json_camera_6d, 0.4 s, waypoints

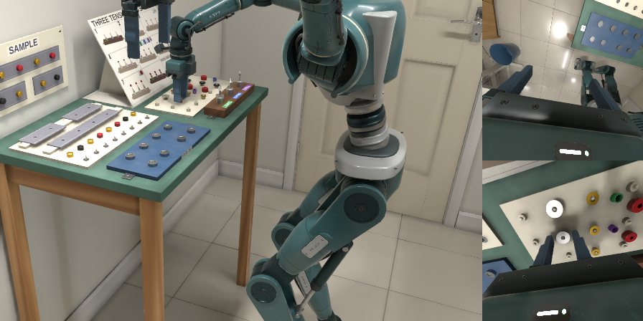R -187 -200 1643, -6 89 45, 35 -41 84, 36. L -168 -216 978, -5 89 45, 32 -42 85, 110. Base. Camera 1466, 5 -89 -45
{"right": {"position": [-0.187, -0.200, 1.643], "rotation": [-0.936, -0.205, 0.287, 0.349, -0.409, 0.843], "gripper": 0.036}, "left": {"position": [-0.168, -0.216, 0.978], "rotation": [-0.946, -0.191, 0.263, 0.320, -0.415, 0.851], "gripper": 0.110}, "base": [0.000, 0.000, 0.000]}

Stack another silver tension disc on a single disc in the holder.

{"right": {"position": [-0.187, -0.200, 1.643], "rotation": [-0.939, -0.195, 0.284, 0.341, -0.411, 0.845], "gripper": 0.023}, "left": {"position": [-0.168, -0.216, 0.978], "rotation": [-0.946, -0.191, 0.262, 0.320, -0.415, 0.852], "gripper": 0.110}, "base": [0.000, 0.000, 0.000]}
